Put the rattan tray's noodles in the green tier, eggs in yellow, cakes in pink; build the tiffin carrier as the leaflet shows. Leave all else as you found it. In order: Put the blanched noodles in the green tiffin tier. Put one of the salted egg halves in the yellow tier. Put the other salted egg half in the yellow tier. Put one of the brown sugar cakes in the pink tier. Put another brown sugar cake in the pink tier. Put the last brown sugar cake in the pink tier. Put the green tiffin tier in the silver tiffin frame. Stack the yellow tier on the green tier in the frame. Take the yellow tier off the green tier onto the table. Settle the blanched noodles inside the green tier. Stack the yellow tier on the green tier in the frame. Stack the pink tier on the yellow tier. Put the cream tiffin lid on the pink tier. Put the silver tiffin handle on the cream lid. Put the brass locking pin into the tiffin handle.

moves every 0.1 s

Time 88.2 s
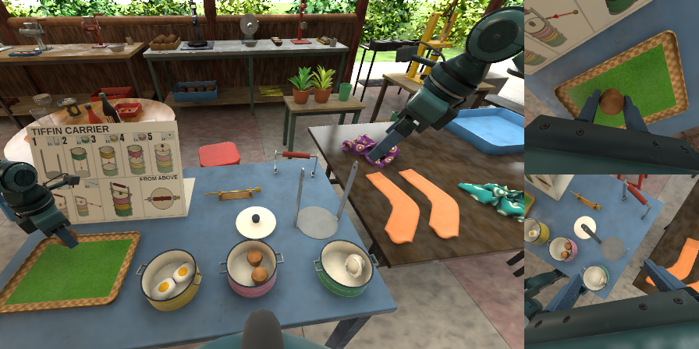C541 R558564353469592524562501578110e619532282 L377628340499600501580501440040e369549268 E500540

L554493492499509500500
L554492493500509499500
L554492492500509499500
L554492493500509500500e505499512
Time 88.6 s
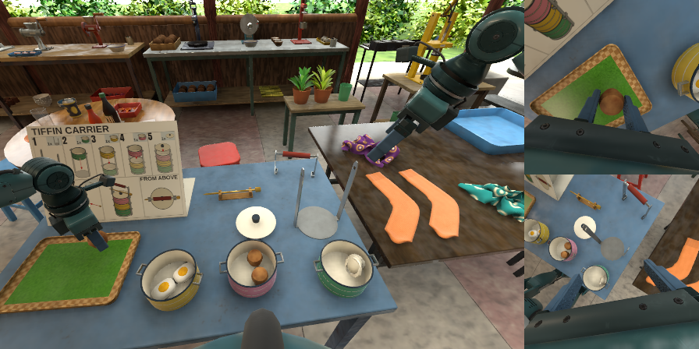C541 R558563353469592524562501578110e619532282 L400625336500600501571501430040e369549269 E500540

L554493493499509500500e507498516
L554494493499509499500e510500520
L554495492500509499500
L554496492500509500500
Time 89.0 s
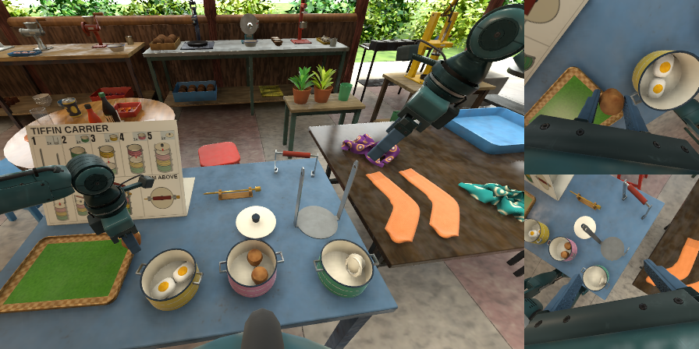C541 R558563353469592524562501578110e618532282 L424621332500600501561501421040e373548277 E500540

L555497492499509500500
L555498493499509500500
L554498493500509500500e524503530
L554498492500509499500e527502530
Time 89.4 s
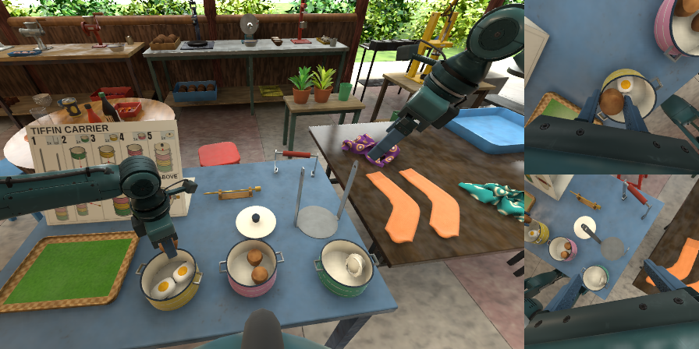C541 R558563353469592524562501578110e618532282 L444620329499600500551500414040e382550289 E500540

L555499492500508499500
L555500492500508500500
L554499492500509500500
L553499493500509500500
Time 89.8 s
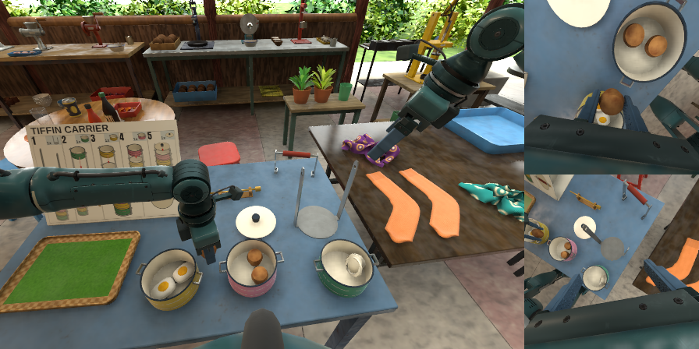C541 R558563353469592524562501578110e618532282 L471620325500600500538500408040e397553302 E500540

L550499493500508500500e541502523
L540499494500507499500
L528499496500505499500
L514500498
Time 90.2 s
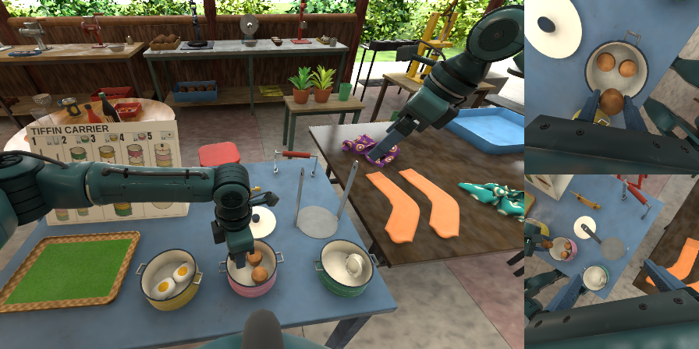C541 R558563353469592524562501578110e618532282 L486620322500600500530500404040e411554310 E500540

hold
hold
hold
hold
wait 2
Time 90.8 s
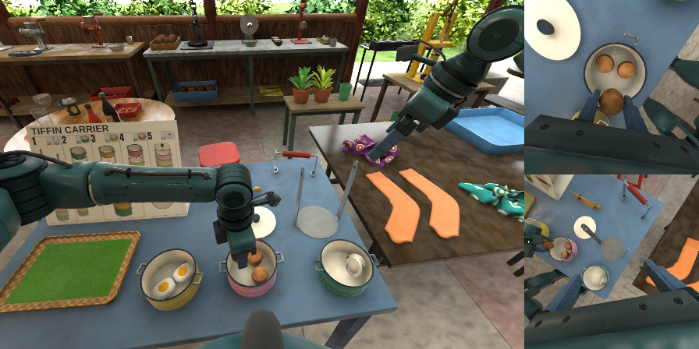C541 R558563353469592524562501578110e618532282 L487620322500600500530500405040e412554310 E500540

L500509500
L501519499
L501528499
L499533499
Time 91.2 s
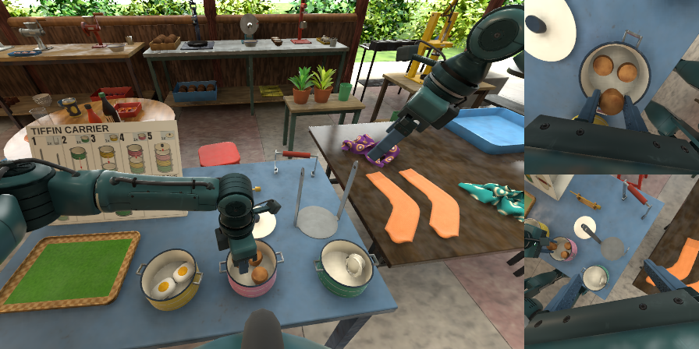C541 R558563353469592524562501578110e618532282 L487627322500600500530500405040e413558309 E500540

L499531499501500500500
L500525500
L500517500
L500513500
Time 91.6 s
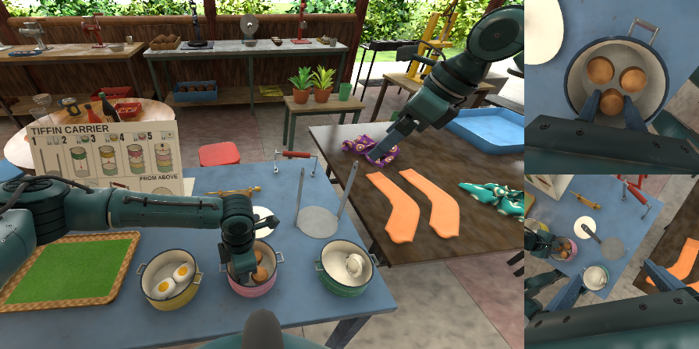C541 R558563353469592524562501578110e618532282 L487638322500600500530500405040e414564308 E500540

L500507500
hold
hold
L499500500500500500509
